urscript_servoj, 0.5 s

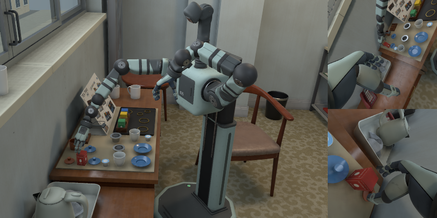R joints 96 26 33 69 2 -6 -86, 636 -205 722, 20 -17 -96, 63 78 -1, 57, tips 12 4 104, 20 74 105, 6 74 105, -8 34 56. L joints 158 53 74 127 68 -42 -51, 333 158 1108, -12 13 -98, -64 75 17, 70, tips 13 2 105, 17 -81 105, 3 -81 105, -11 -81 102. Torso joints 662. Base. Camera 1013 1326 1678, -45 -79 -42, -88 48 4
servoj([1.6825, 0.4505, 0.5676, 1.2085, 0.0273, -0.0983, -1.5001]) # right
rq_move(75) # right
set_thumb([0.012, 0.004, 0.104]) # right
set_index([0.020, 0.074, 0.105]) # right
set_middle([0.006, 0.074, 0.105]) # right
set_ring([-0.008, 0.034, 0.056]) # right
servoj([2.7521, 0.9200, 1.2900, 2.2092, 1.1789, -0.7377, -0.8923]) # left
rq_move(32) # left
set_thumb([0.013, 0.002, 0.105]) # left
set_index([0.017, -0.081, 0.105]) # left
set_middle([0.003, -0.081, 0.105]) # left
set_ring([-0.011, -0.081, 0.102]) # left
set_torso([0.662])
set_base([0.000, 0.000, 0.0000])

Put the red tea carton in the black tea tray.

servoj([1.5909, 0.4064, 0.5705, 1.1363, -0.0089, -0.0771, -1.4939]) # right
rq_move(76) # right
set_thumb([0.013, 0.005, 0.104]) # right
set_thumb([0.012, 0.003, 0.105]) # left
set_middle([0.004, -0.081, 0.105]) # left
set_ring([-0.010, -0.081, 0.102]) # left
set_base([0.000, 0.000, 0.0004])
